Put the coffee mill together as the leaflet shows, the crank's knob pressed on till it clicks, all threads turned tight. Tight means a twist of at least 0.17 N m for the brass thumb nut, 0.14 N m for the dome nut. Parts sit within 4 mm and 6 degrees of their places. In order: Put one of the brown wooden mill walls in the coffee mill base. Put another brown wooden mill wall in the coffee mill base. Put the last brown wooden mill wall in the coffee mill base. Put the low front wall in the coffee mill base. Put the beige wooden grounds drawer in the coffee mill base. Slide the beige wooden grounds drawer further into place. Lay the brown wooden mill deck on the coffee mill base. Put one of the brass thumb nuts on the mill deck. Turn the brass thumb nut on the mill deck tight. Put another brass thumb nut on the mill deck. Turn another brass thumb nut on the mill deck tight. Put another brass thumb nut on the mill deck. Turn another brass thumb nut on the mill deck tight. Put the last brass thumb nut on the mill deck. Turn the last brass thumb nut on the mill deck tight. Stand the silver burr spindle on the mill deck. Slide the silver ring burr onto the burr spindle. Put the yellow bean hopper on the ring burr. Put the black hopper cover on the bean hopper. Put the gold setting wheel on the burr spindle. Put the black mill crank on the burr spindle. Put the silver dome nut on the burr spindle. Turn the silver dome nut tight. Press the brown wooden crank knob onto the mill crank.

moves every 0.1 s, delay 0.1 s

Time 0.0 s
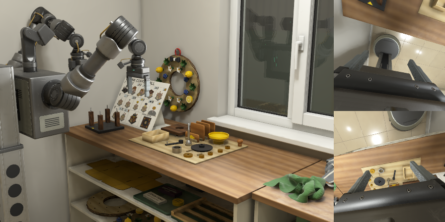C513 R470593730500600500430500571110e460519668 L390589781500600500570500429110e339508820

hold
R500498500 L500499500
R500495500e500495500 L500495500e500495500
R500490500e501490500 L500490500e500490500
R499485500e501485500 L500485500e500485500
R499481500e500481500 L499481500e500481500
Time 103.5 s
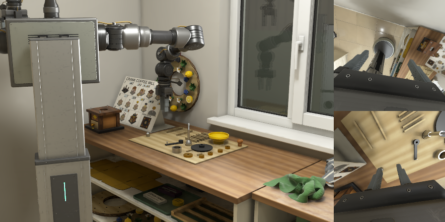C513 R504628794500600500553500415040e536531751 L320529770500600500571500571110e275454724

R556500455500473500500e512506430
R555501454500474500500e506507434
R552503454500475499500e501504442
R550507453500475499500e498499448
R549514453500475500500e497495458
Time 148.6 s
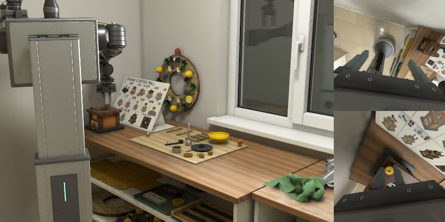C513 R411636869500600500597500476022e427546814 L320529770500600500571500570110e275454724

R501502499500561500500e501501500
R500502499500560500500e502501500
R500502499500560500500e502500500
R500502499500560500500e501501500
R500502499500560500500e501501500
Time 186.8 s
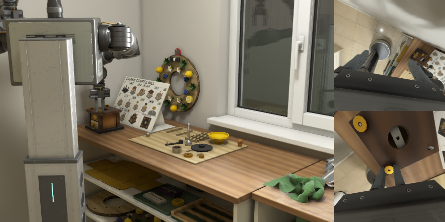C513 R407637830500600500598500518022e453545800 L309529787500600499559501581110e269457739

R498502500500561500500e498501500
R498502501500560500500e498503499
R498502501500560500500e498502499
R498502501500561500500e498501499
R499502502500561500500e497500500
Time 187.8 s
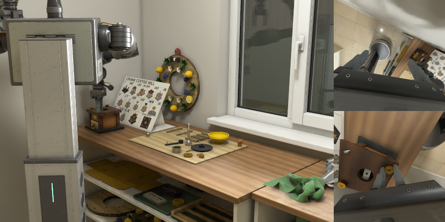C513 R406637831500600500456500410022e452545799 L309529787500600499559501581110e269457739

R500502501500562500500e501501499
R500502501500561500500e501501499
R501502501501561500500
R501502500500557500511
R500502500500537500500
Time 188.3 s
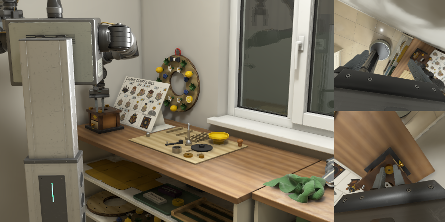C513 R407637831500600500400500499025e452548799 L309529787500600499559501580110e269457739

hold
hold
R500499500500497500500
R500499499500477500500
R500500499500455500500e500487502
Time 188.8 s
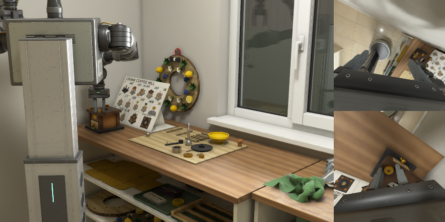C513 R406637831500600500400500497033e452548799 L309529787500600499559501581110e269457739

R501500499500443500500
R500499500500442500500
R499500499500442500500
R500500499500443500500
R500500499500442500500e496484502
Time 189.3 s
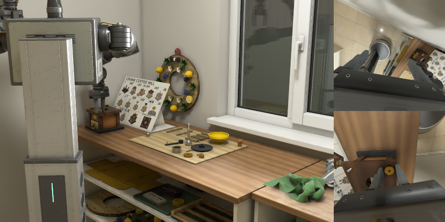C513 R406637831500600500454500411033e451541800 L309529787500600499559501581110e269457739

R500499500500442500500
R500499500500442500500
R500500499500442500500
R500500500500443500500e491484502
R500500500500443500500
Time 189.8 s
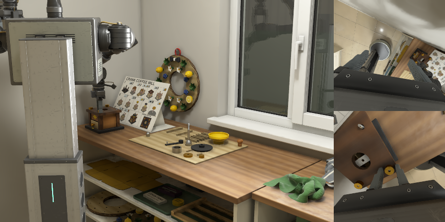C513 R406637831500600500555500417033e448533801 L309529787500600499559501580110e269457739

R500499500500442500500e497493500
R500499500500441500500e500501501
R501501500500442500500e501502500
R501501500500442500500e499500501
R500500500500442500500e501500499
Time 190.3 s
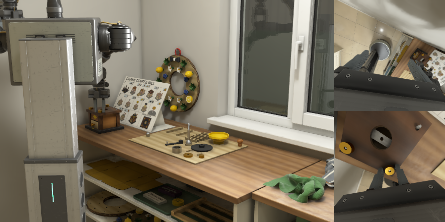C513 R407637831500600500600500508033e447531801 L309529787500600499559501580110e269457739

R499499500500442500500e499499500
R500500500500442500500e499499500
R500500500500441500500e501502500
R500500500500442500500e500501500
R500500500500447500493e499499500
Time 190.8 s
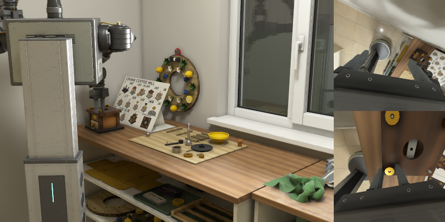C513 R406637831500600500541500591033e447531801 L309529787500600499559501581110e269457739

R500499500500465500500
R500500499500487500500
R500499500500498500493
R501500500
R501500500500500500493
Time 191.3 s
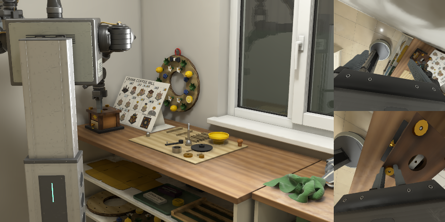C513 R406637831500600500510500599023e446531801 L308529787500600499559501581110e269457739

hold
R501500500500500500493
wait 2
R501500500500524500500
R501500500500548500500
R500500500500557500500
R500500500500559500500
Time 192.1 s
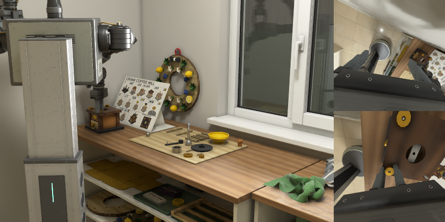C513 R406637831500600500561500579023e449535801 L308529787500600499559501581110e269458739

R500500499500558500500
R500500499500558500500
R500500499500558500500
R500500499500558500500
R499500499500558501500
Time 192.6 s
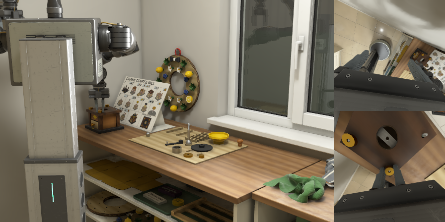C513 R407637831501600500599499484023e452543800 L309529787500600499559501580110e269457739

R499500499500557501500e503510498
R499500499500557500500e500503499
R499500499500559500500e500498500
R499500499500558500500
R499500500500558500500e499501500
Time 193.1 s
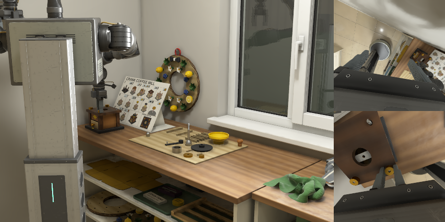C513 R407637831500600500544500410023e453545799 L309529787500600499559501580110e269457739

R499500500500559500500e499498500
R499500500500558500500e499499500
R499500500500558500500e499500500
R499500500500559500500e499501500
R499500500500558500500e499501500
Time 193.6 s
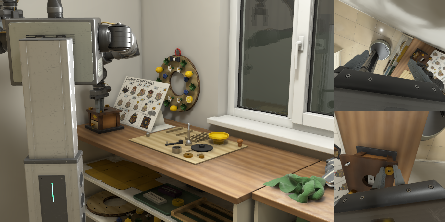C513 R407637831500600500433500426022e453546799 L309529787500600499559501580110e269457739

R499500500501558500500e501498500
R499500501501558500500
R499499501500554500511
R499499501500535500500
Re499500500
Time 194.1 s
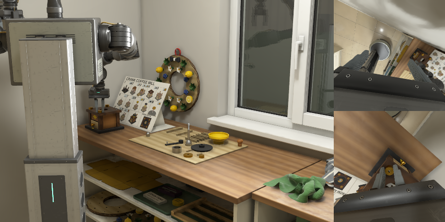C513 R406637831500600500400500509031e453548799 L309529787500600499559501581110e269457739

R500500499500502500500
R500500499500496500500
R501500500500476500500
R501500501500454500500
R500500500500444500500e499485502
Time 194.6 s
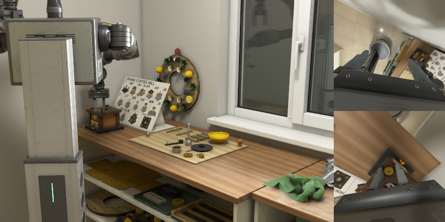C513 R406637831500600500403500477033e452546799 L309529787500600499559501581110e269457739

R500500500500442500500
R500499500500442500500
R499500499500442500500
R500499500500443500500e495484502
R500500500500442500500
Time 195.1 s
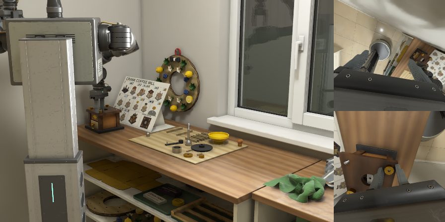C513 R406637831500600500473500404033e450538801 L309529787500600499559501581110e269457739

R500499500500442500500
R500500500500442500500
R500500500500442500500
R500500500500442500500
R501500499500443500500e497495501
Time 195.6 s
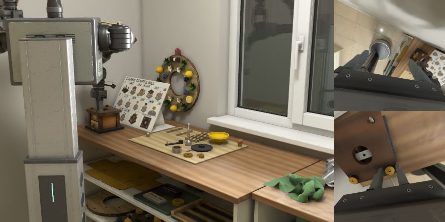C513 R406637831500600500564500423033e448533801 L309529787500600499559501581110e269457739

R501499500500442500500e501500500
R501500500500443500500e502503500
R500500500500442500500
R500500500500442500500e498498500
R499499500500443500500e501503500
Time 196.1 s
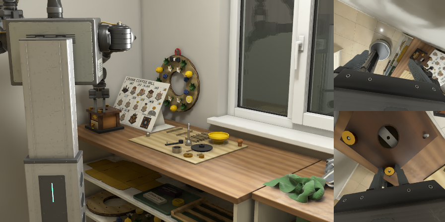C513 R406637831500600500595500530033e446531801 L309529787500600499559501580110e269457739

R500500500500442500500e502502499
R500500500500441500500e500499499
R500500500500442500500e499499500
R500500500500446500493e501500499
R500500500500465500500
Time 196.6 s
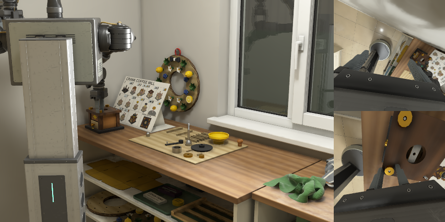C513 R406637831500600500522500598033e447531801 L309529787500600499559501581110e269457739

hold
R500500499500498500493
hold
R501500500500500500493
hold
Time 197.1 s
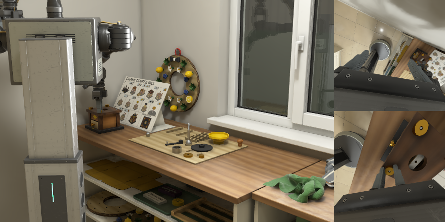C513 R406637831500600500510500599023e447531801 L309529787500600499559501581110e269457739

R500499500500501500493
hold
hold
hold
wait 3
R501499500
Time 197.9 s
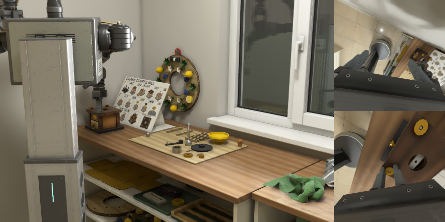C513 R406637831500600500511500599022e446531801 L308529787500600499559501581110e269457739

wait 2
R501499500500523500500
R501499500500547500500
R501499500500558500500
R501499500500558500500
R500498499500557500500
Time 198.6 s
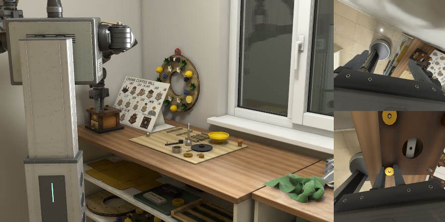C513 R406637831500600500576500565022e450537801 L309529787500600499559501581110e269457739

R500498499501558500500
R500498499501558500500
R500498499500558500500
R500498499500558500500
R499498499500558500500e503506498
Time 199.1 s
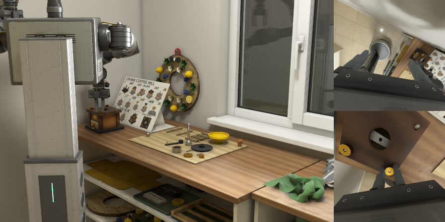C513 R407637831500600500593499464022e452545800 L309529788500600499559501580110e269457739

R499498499501558500500e501501500
R499498499501558500500e501499500
R499498499500557501500e501497501
R499498499500558501500
R499498500501558500500e500502500
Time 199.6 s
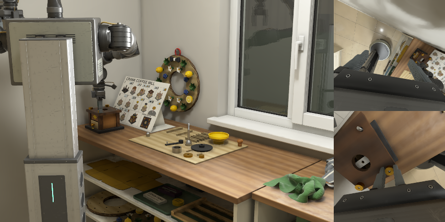C513 R407637831500600500513500401022e453546799 L309529787500600499559501580110e269457739

R499498500501559500500e501496500
R499498500501559500500
R499498500501558500500e501499500
R499498501500558501500e500497501
R499498501501559500500e500498500
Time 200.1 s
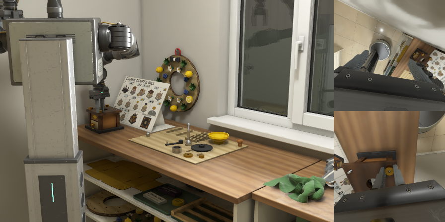C513 R407637830500600500419500442022e453545799 L309529787500600499559501581110e269457739

R499498501501558500500
R499498501501554500511
R499498501501533501500
R500498501501512501500
R500498501500502500500
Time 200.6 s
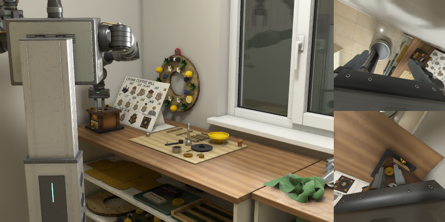C513 R406637831500600500401500510033e453548799 L309529787500600499559501581110e269457739

R500500500500496500500
R500501500500476500500
R501501500500455500500e498489503
R501500499500444500500
R500499499500443500500
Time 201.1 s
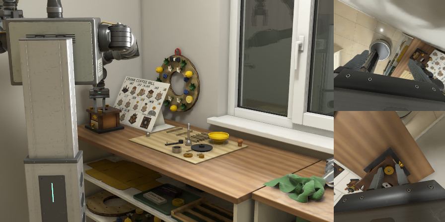C513 R406637831500600500410500457033e453545800 L309529787500600499559501581110e269457739

R500500499500443500500e496485503
R500499500500442500500
R500499500500441500500
R500500500500442500500
R500500500500443500500
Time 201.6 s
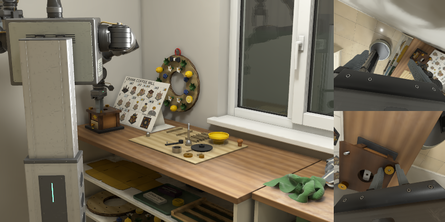C513 R406637831500600500494500400033e450538801 L309529787500600499559501581110e269457739

R501500500500442500500e492484502
R500499500500442500500
R500499500501442500500
R500500499501442500500e497493501
R500500500500443500500e498498500
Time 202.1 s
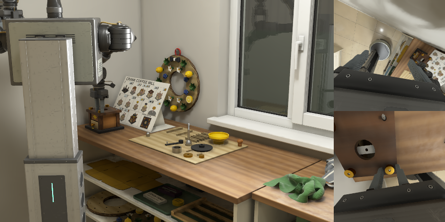C513 R406637831500600500585500448033e447531801 L308529787500600499559501581110e269457739

R501500500500442500500e501502501
R501500500500442500500e501501500
R500500500500442500500e500501500
R499499500500442500500e499500500
R500500500500442500500e500501500
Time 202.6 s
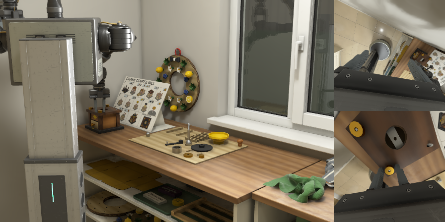C513 R407637831500600500592500540033e447531801 L309529787500600499559501580110e269457739

R500500500500442500500e500501500
R500500500500442500500e501501499
R500500500500446500493
R501500500500466500500
hold
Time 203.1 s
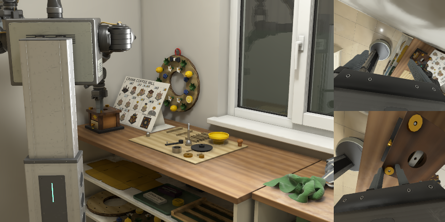C513 R407637831500600500512500599026e446530801 L309529787500600499559501580110e269458739

R500499500500498500493
hold
R500499500500500500493
hold
R500499500500500500493
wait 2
R500499500501523500500
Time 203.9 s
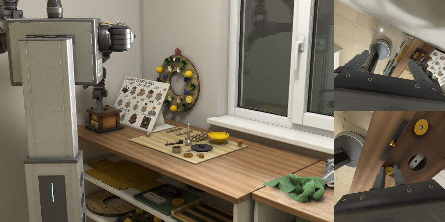C513 R407637831500600500510500599022e446530801 L309529787500600499559501581110e269458739

R500499500501546500500
R500499500500555500500
R500499500500556500500
R500499500501556500500
R500499500501556500500
